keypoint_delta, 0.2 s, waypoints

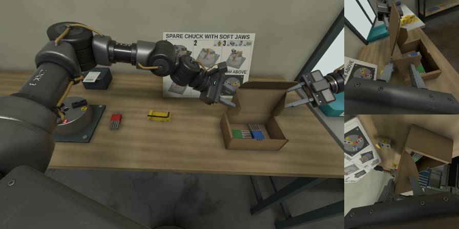R 394 366 414, -86 52 3, 23 44 -87, 41. L 217 366 421, 86 51 -3, -30 44 -85, 41. Base. Head 22 47. Camera 526, 0 73 68, 100 0 0

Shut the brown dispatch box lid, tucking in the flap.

R497500487499501494504507510 L502500486497507512500501496
